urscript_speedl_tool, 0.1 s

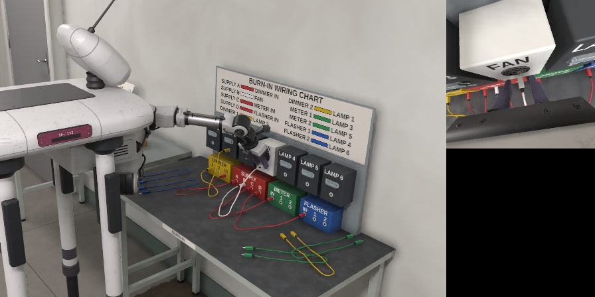R 182 751 1836, 42 82 38, 66 1 -75, 37. Camera 922, 1 35 94, 100 -4 0

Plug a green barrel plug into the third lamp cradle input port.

speedl(in_tool([-0.033, -0.001, -0.098, 0.00, 0.00, 0.00]), a=5)
rq_move(170)
